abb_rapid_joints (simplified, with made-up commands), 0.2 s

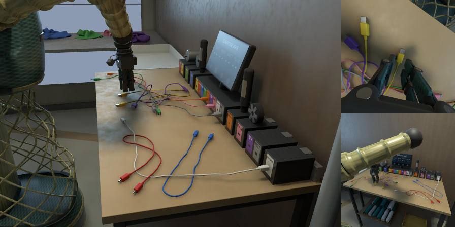R joints 113 39 52 129 -92 -61 -113, 555 -107 45, 4 1 -100, -31 95 0, 26. Torso joints 660. Base. Camera 564 -1401 523, 13 89 -43, 99 -13 2
MoveAbsJ [113.5,38.8,52.2,129.3,-92.1,-60.7,-112.8], v10, fine, tool0;
g_MoveTo 26.2;
Set_torso [659.8];
Set_base [0.0,0.0,0.0];

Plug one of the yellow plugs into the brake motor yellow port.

MoveAbsJ [111.5,38.8,51.7,129.6,-96.3,-59.7,-110.0], v100, fine, tool0;
Set_torso [660.9];
Set_base [0.1,0.0,0.0];
